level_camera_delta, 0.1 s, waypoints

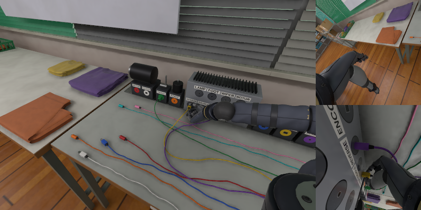R 166 451 560, -42 7 90, -3 100 -9, 6, tips 12 35 123, 15 65 126, 7 45 63, -10 44 57, -22 42 51. L -581 83 -11, 0 100 0, 47 0 -88, 96, tips 15 12 123, 21 -106 124, 4 -106 125, -13 -107 122, -28 -104 102. Base. Head -28 38. Camera 1306, 0 62 79, 100 0 0

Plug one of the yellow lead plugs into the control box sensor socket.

R500500500500500500501t501499500i500500500m500500500r500499500l500500500 L500499500 E501500
